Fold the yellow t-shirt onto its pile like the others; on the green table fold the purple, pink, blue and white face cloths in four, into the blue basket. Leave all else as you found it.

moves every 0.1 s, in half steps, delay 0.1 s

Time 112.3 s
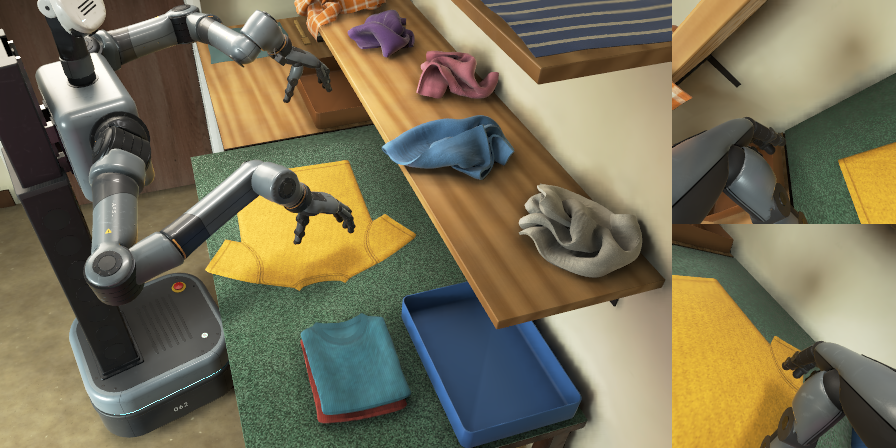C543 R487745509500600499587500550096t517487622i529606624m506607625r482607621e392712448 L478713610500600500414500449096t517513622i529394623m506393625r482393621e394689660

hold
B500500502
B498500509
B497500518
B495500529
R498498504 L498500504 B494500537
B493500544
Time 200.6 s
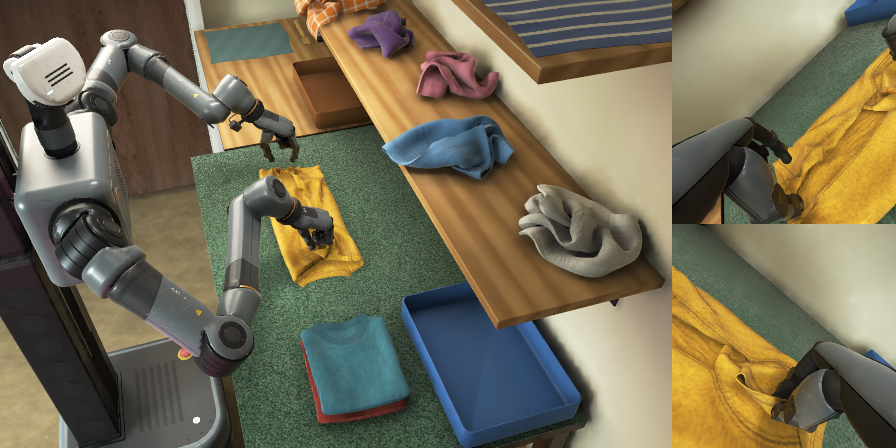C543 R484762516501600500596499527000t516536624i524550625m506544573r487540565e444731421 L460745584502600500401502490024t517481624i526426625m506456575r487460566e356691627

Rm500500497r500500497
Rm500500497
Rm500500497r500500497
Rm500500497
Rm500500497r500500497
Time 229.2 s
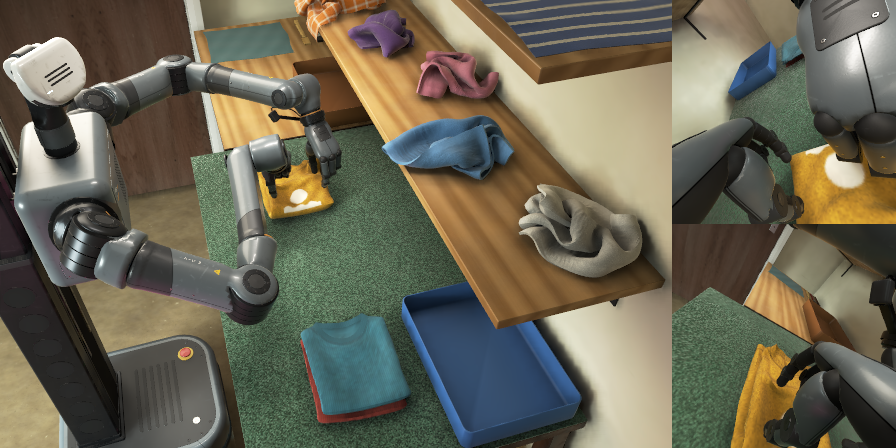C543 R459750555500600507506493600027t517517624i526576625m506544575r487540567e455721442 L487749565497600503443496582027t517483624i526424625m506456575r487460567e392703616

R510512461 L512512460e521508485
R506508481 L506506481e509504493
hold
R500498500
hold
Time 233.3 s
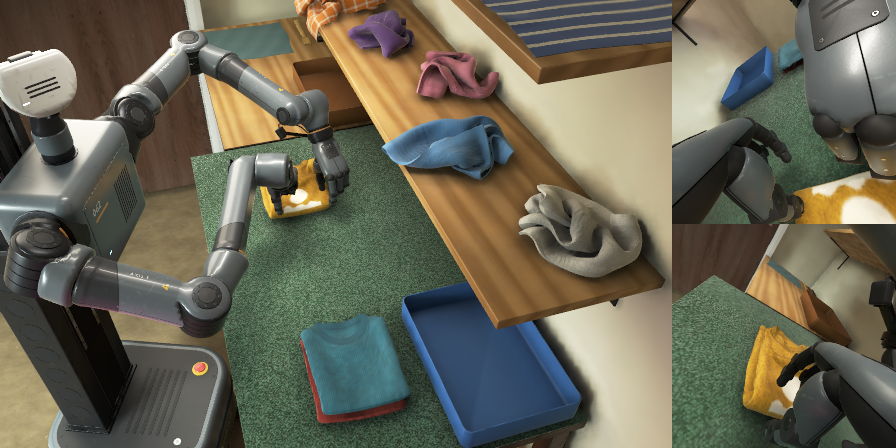C543 R463751544501600507509493599027t517516624i526576625m506544575r487540567e435718433 L491752553498600504446496584027t517483624i526424625m506456575r487460567e404687615

R483500536502492501500 L481500546500490500500 B500500477
R484500534500492500500 L481500546499492502500 B500500478
R484500534500490500500 L480500544499492502500 B500500479
R485500533500490500500 L481500542500490500500 B500500480
R485500533500492500500 L481500542500492500500 B500500480
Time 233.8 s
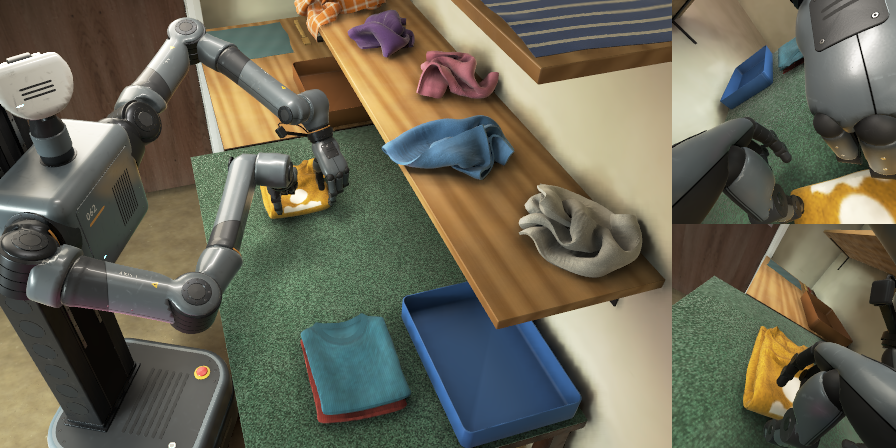C543 R462752544500600507508493599027t517516624i526576625m506544575r487540567e430717434 L491752554498600504445496584027t517483624i526424625m506456575r487460567e405677612

R485500531500492500500 L482500540500492500500 B500500480
R486500529500492500500 L485500537500492500500 B500500481
R484498528501492498500 L485500537500492500500 B500500483
R486498529501494498500 L483500536502492501500 B500500484
R486498529500494500500 L484500534502494501500 B500500485
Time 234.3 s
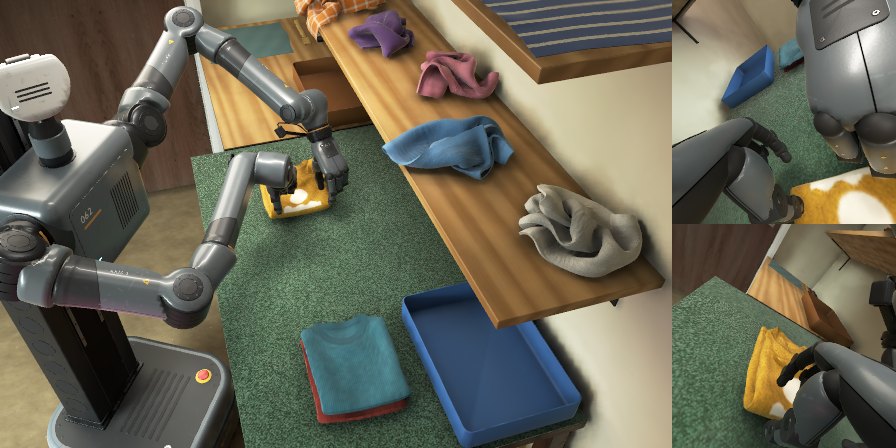C543 R462752545501600507508493599027t517516624i526576625m506544575r487540567e427716436 L491752554498600504444496583027t517483624i526424625m506456575r487460567e406668607

R488500525500494500500 L485500531500494500500 B500500486
R489500521500494500500 L489500528500494500500 B500500487
R489500521500494500500 L489498526500494500500 B500500488
R492500519500494500500 L488500525499494502500 B500500489
R491500518502494501500 L488500523499496502500 B500500491
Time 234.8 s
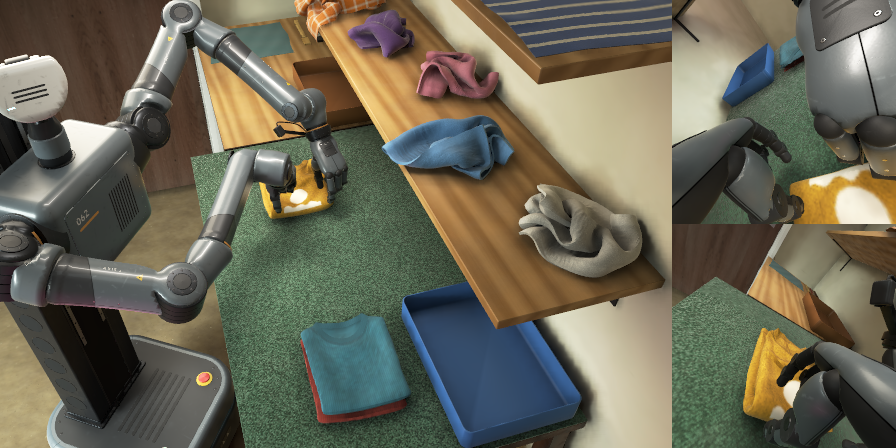C543 R461752546501600506507493600027t517516624i526576625m506544575r487540567e424715439 L490752555498600504444496583027t517483624i526424625m506456575r487460567e406662603

R491498516 L491500522500496500500 B500500492
R492498514500496500500 L492500519500496500500 B500500494
R495500513 L494498515 B500500495
R495500511500498500500 L495500513500498500500 B500500496
R497500507 L496500509
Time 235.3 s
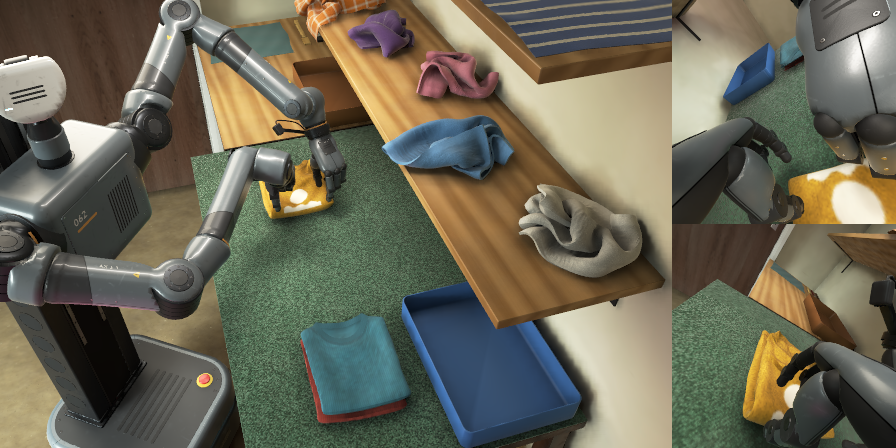C543 R461752547500600507506493600027t517516624i526576625m506544575r487540567e422715441 L489752557497600503443496582027t517483624i526424625m506456575r487460567e406660601

R496500505500498500500 L495498507500498500500
R496500505 L495498507
hold
R499500502 L498500504
hold
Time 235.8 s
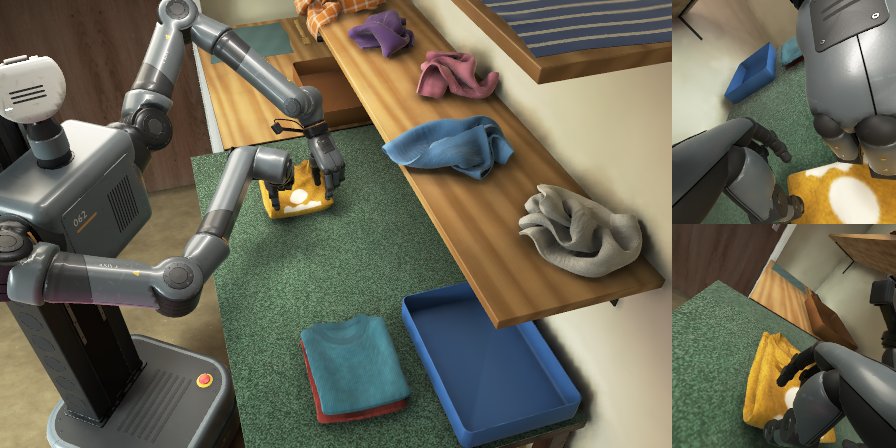C543 R460752548500600507505493600027t517516624i526576625m506544575r487540567e422714442 L489751558498600503443496582027t517483624i526424625m506456575r487460567e405658601

L500500500
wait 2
R500504500 L500504500
R500510500e503492497 L500510500
R499518502e503490497 L503516499
R499522502e503490499 L504520500
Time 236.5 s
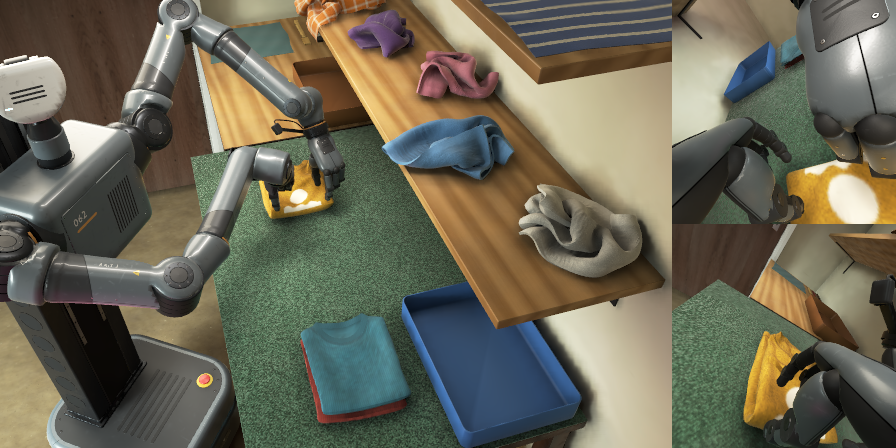C543 R460753549500600507505493600027t517516624i526576625m506544575r487540567e422714442 L489753559497600503442496582027t517483624i526424625m506456575r487460567e405659601

R501522503e502492501 L504522500
R501524503e502494501 L503522499
R499524502e502494501 L502522501
R499522502e502494501 L502520501
R499522502e502492501 L504520500
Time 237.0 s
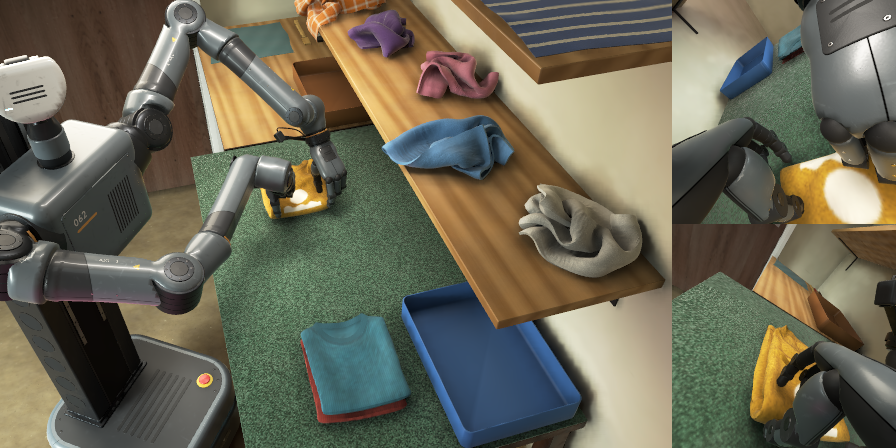C543 R460759549500600507505493600027t517516624i526576625m506544575r487540567e423712442 L490759559497600503443496582027t517483624i526424625m506456575r487460567e409662602

R500522500e501498503 L504522500
R502518501e501494503 L503518499
R499514502e503490503 L500512500
L500508500
Ri500502501
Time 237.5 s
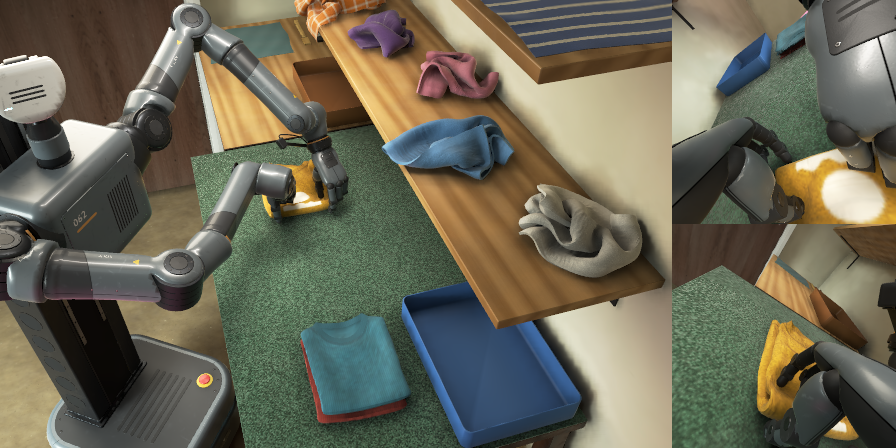C543 R460764550500600507505493600026t517516624i526575624m506544575r487540567e423710442 L490763559497600503442496582027t517484624i526424625m506456575r487460567e411664602

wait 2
Lt500498499
Ri500502501
Rt500503500i500498500 Lt500495500i499504500
R501508503t500505500i500495500 L499506502i499506499
Rt500505500i500494500e502488505 L498506504i499507500
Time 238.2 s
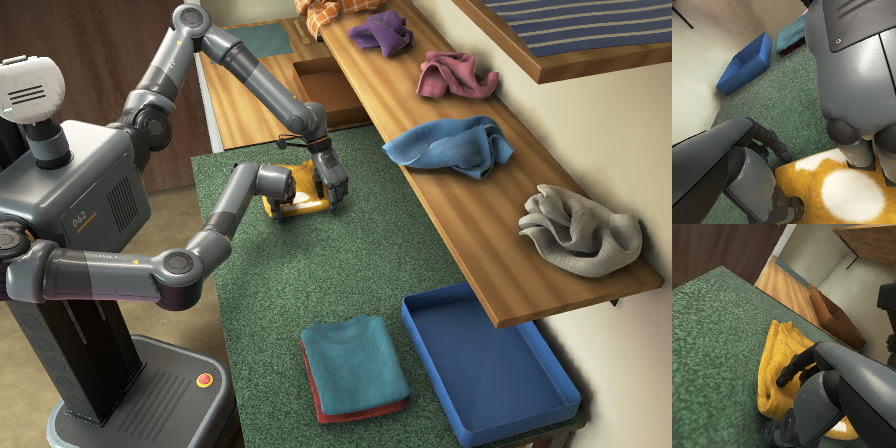C543 R460764550500600508505492600026t517517624i526574625m506544575r487540567e423710442 L490763559497600504442495582027t517484623i526425625m506456575r487460567e411665602

R501508503t500505500 L498506504t500496500i499506500
Rt500504500i500495500e504482506 L498506504t500496500i499505500
R501510503t500504500i499494500 L497506503t500496500i499506500
Rt500504500i499494500e503484508 Lt500496500i499506500
R502510501t500505500i499493500 L498506504t500495500i499506500
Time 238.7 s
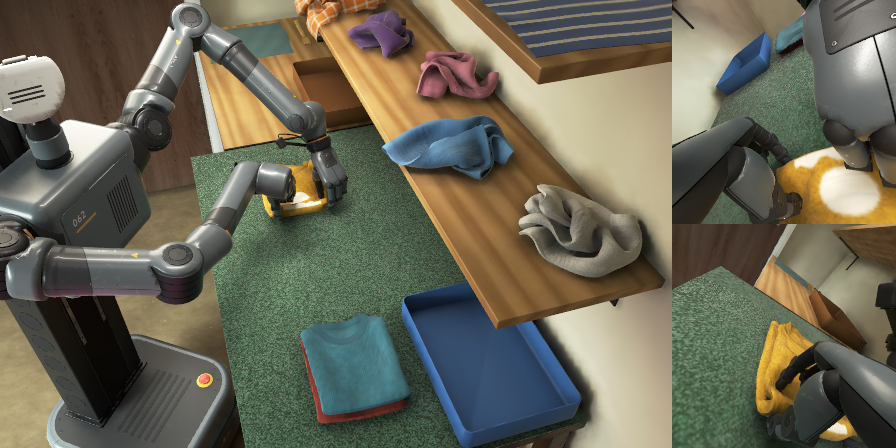C543 R460763551500600508505492600017t517523624i526569625m506544575r487540567e424706443 L490763560498600504442495582017t517479624i525434625m506456575r487460567e411664602

R502512501t500505500i500498500e503486510 L498508504i499507499
R502512501t500505500i500499499e503482510 L498508504t500495500i499507499
R502512501t500505500e501482507 L498508504t500495500i499507500
R501512503t500505500e501488509 L498508504t501494500
R503512503t501506500e501488513 L498508504t500494500i499506500
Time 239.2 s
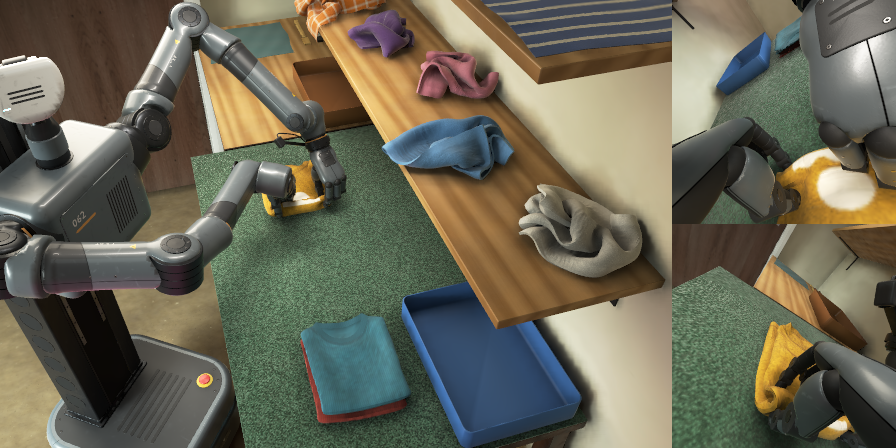C543 R460763552500600508505492600010t516529624i525566625m506544575r487540567e425701445 L489763561498600504442495582009t516475624i524443625m506456575r487460567e410664602

Rt501506499i500501500e501488509 L498508504t500494500i499508498
R501510503t501507500 L498508504t500493500i499509498
Lt501497499i500506498
Rt500506500i500503501 Lt501492498i499508497m500500499r500500499
Rt501508499 Lt502486496i499513495m500500497r500500497
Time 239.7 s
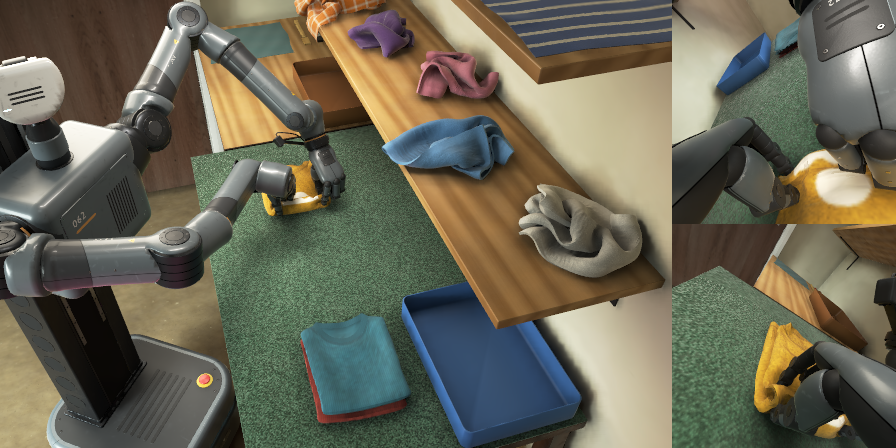C543 R460763552500600508505492600004t516535625i525566624m506544575r487540567e425699446 L489763561498600504442496582003t516472624i524448625m506456575r487460567e410663602

Rt501509499 Lt502483496i499515494
Rt501508499 Lm500500497r500500497
Rt501506498i500499500 Lm500500497r500500497
Rt502511496i499494499m500500498r500500498 Lt503484496i499514494m500500497r500500497
Rt503516494i499489497m500500497r500500497 Lm500500497r500500497
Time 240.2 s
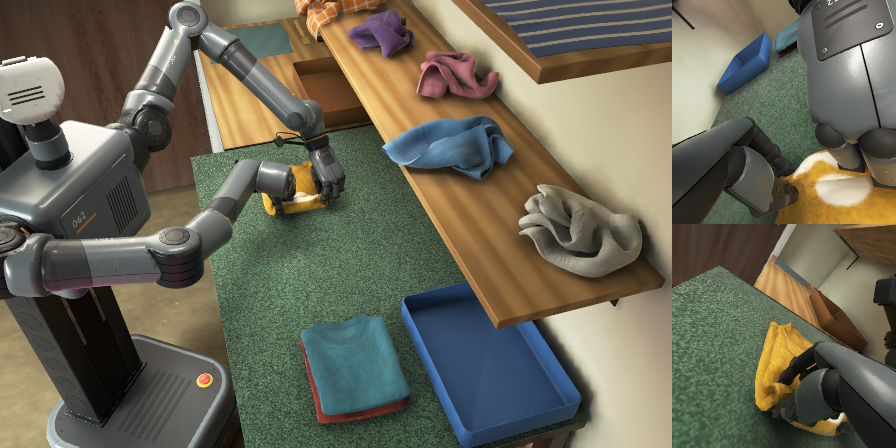C543 R460763552500600508505492600000t515539625i525566624m506544575r487540567e425699446 L489763561498600504442496582000t516470624i524451625m506456571r487460563e410663602

Ri499488497m500500497 Lm500500497r500500497
Rm500500497r500500497 Lt503483495m500500497
R502510501497500501500m500500497r500500497 Lm500500497r500499497
Rm500500497r500500497 Lm500500497
Rm500500497r500500497 Lm500500497
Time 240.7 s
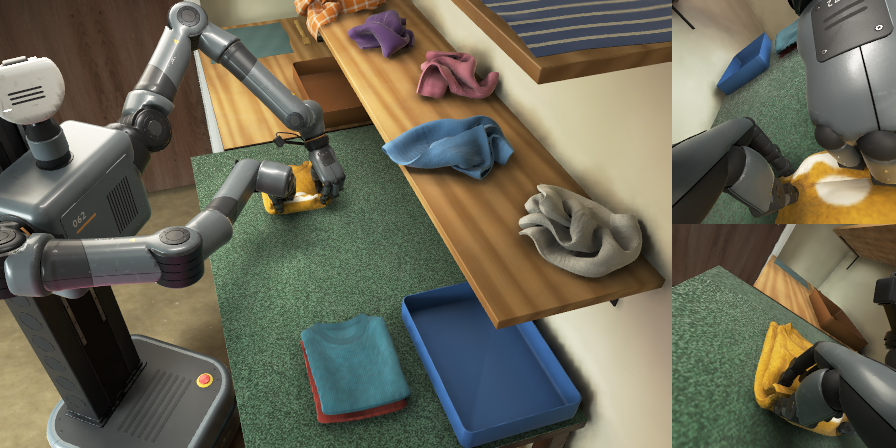C543 R460763553500600508505492600000t515543623i525563624m506544570r487540563e425699446 L489763561498600504442496582000t516470624i524451624m506456566r487459559e410663602

Rm500500497r500500497 Li499514494m500499498r500499499
Rm500500497
Rm500500497r500501498 Lr500499499
Rm500500497
Rm500501498r500501499
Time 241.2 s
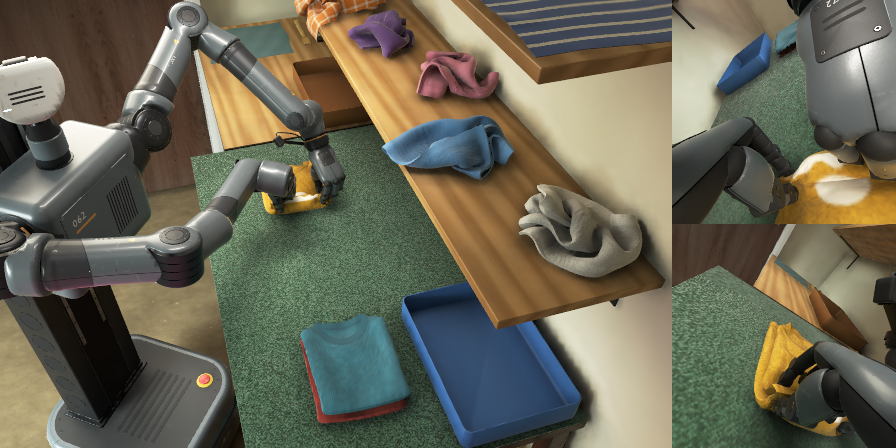C543 R460763553500600508505492600000t515543623i525563624m506544566r487540559e425699446 L489763561498600504442496582000t516470624i524451624m506455563r487458557e410663602

Rr500501499
Rr500501499
Rr500501499
Rr500501499
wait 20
R501506498e501486503 L500504500
R502498496e501476498 L501498498
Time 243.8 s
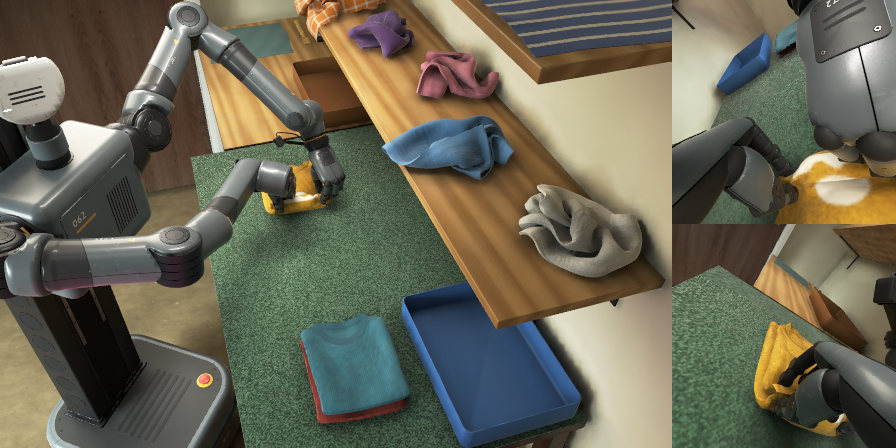C543 R460763553500600508505492600000t515543623i525563624m506545564r486543556e425699446 L489763561498600504442496582000t516470624i524451624m506455563r486457556e410663602

R502490494e502478496 L502488494
R501482492e502478494 L503480493
R502472490e502476490 L503472488i499514494
R502466486t503512496e503474486 L504466484
R504462480e502476479 L505464478501500498500
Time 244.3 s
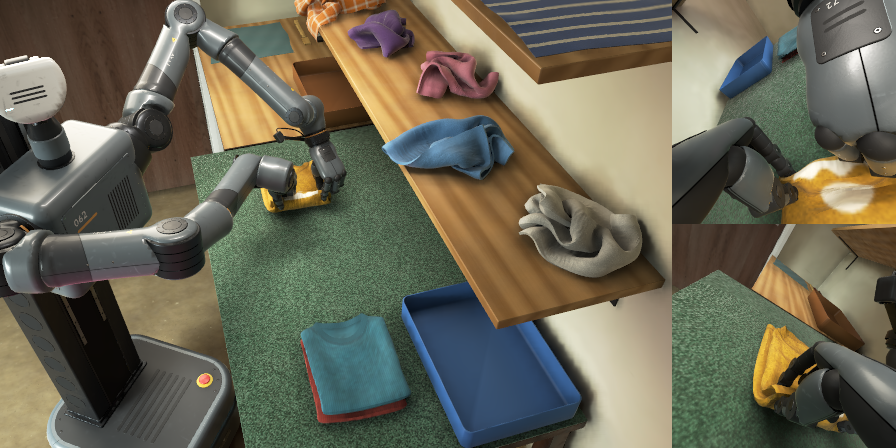C543 R461758551500600507505493600000t515544623i525563624m506545564r486543556e425692445 L489758559497600503442496582000t515470624i524452624m506455563r486457556e408662601

R504460474501500498500e502480468 L507460473502500496500
R505462467e502482464 L507462466500500494500
R507462462501500498500e501482461 L507462462500500494500
R508464460e499482461 L508464460502500494500
R507466457499500497500 L507466457502500494500
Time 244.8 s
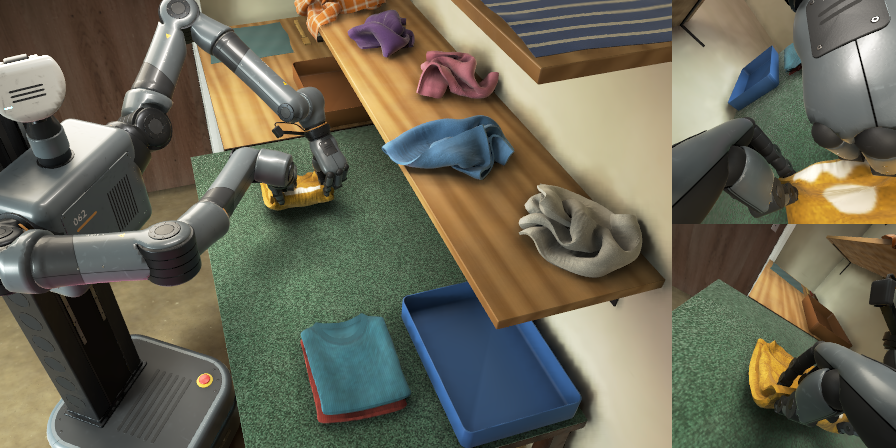C543 R463748542502600508505492600000t515544623i525563624m506545564r486543556e426686436 L492747550502600504442497582000t515470624i524452624m506455563r486457556e406658600

R507468455 L507468457501500492500
R509470456501500498500e494496457 L507470455501500492500
R509472456e494506457 L508472454500500494500
R508474454501500498500e493500458 L508474454500500494500
R509476452e489492457 L509476452500500494500
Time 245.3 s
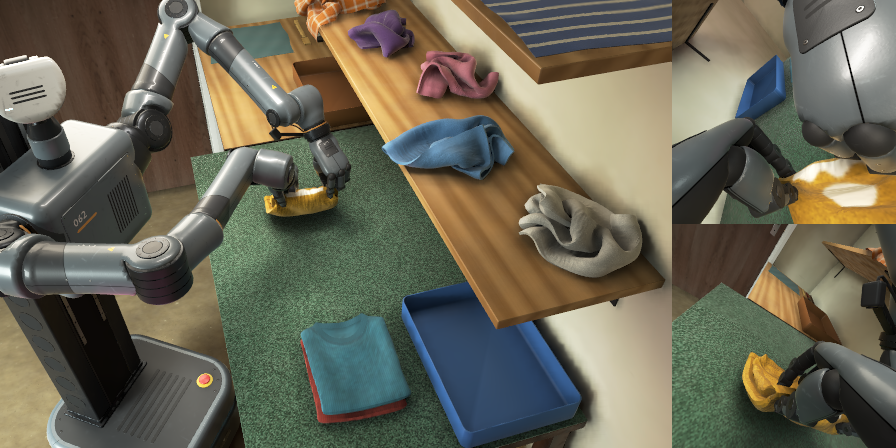C543 R465739530504600508505492599000t515544623i525563624m506545564r486543556e424684424 L494739538508599506442500581000t515470624i524452624m506455563r486457556e407657599

R509476452501500498500e490492461 L507478451502500494500
R509476452501498498500e489492463 L509478452502500494500
R509480452501498498500 L509478452500502494500
R511480451 L510480450500502494500
R511480451 L510480450
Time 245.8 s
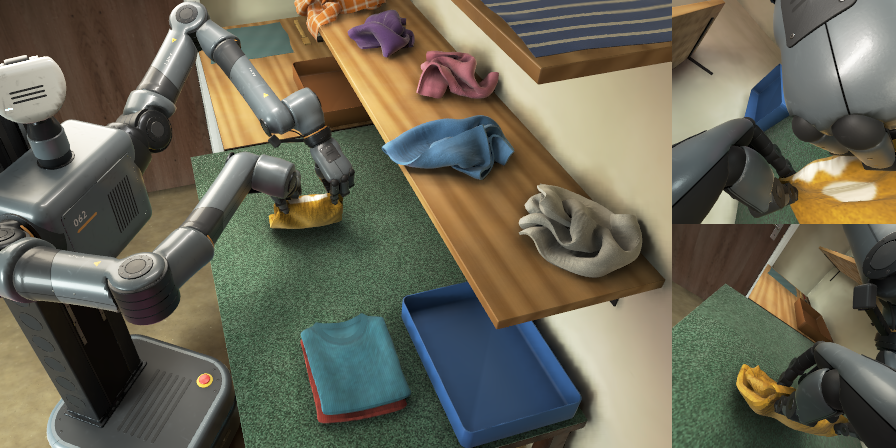C543 R468733516506599509505491599000t515544623i525563624m506545564r486543556e421682413 L497732525514599508443502582000t515470624i524452624m506455563r486457556e413663600

R511480451498500499500 L511480451
R511480451 L512480449501500498500
R511482451500500500500 L512480449
R510484450 L510482448
R510482450 L510484448
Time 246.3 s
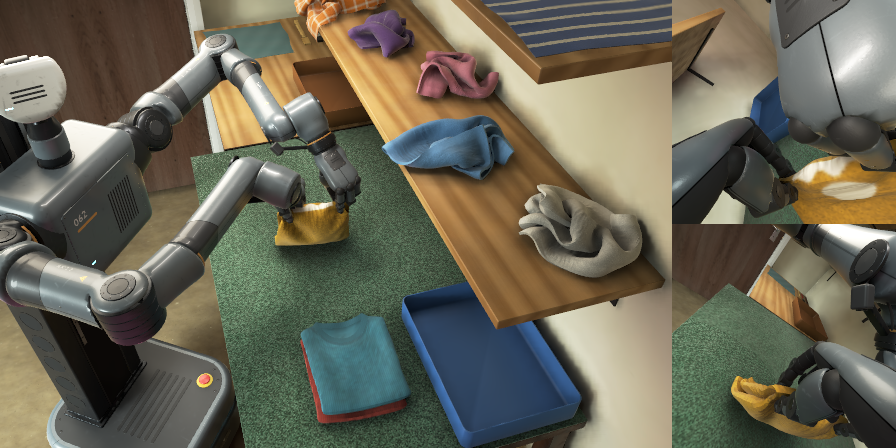C543 R471728502507599509505491599000t515544623i525563624m506545564r486543556e417682403 L500727511515599508442502582000t515470624i524452624m506455563r486457556e427683601

R511482451500500500500e483492474 L510484450
R512484449 L510484450501500498500
R512486449 L510486448
R512488449500500500500 L511486446
R512486449501500498500 L510488448
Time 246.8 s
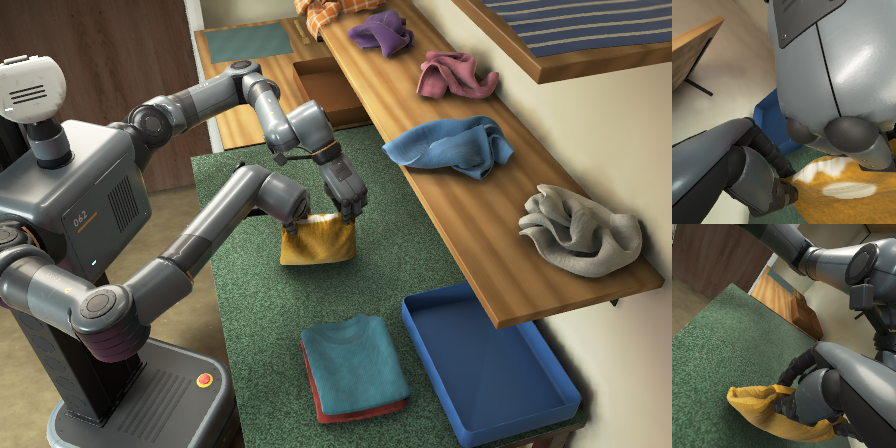C543 R474724488507599509505491599000t515544623i525563624m506545564r486543556e413682396 L503723497515599508442502582000t515470624i524452624m506455563r486457556e441695592

R511488451 L511490451
R510490454 L511490453
R510492459 L508492458499500497500
R509494463 L508494464
R508496471e489498489 L506496470
